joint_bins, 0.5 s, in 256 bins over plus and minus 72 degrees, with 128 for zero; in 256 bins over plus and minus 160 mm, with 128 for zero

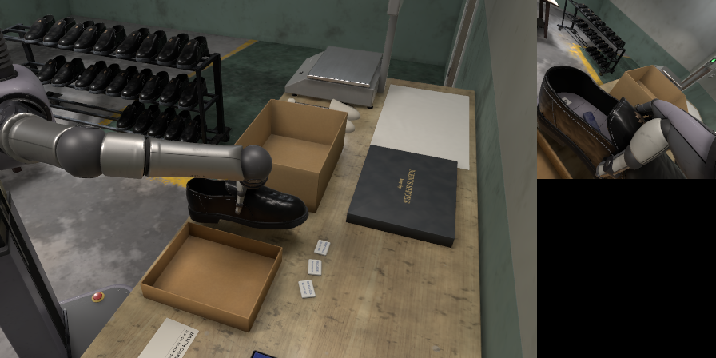R joints 132 63 27 68 -22 -71 -72, 488 -361 113, -15 14 -98, 57 82 3, 75, tips 12 -9 103, 18 81 106, 4 77 106, -10 78 102. Torso joints 777. Camera 211 -1091 750, 34 72 -60, 91 -42 1

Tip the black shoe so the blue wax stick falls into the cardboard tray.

172 162 131 150 64 92 154 191 129 127 129 128 128 128 128 128 128 128 128 129 128
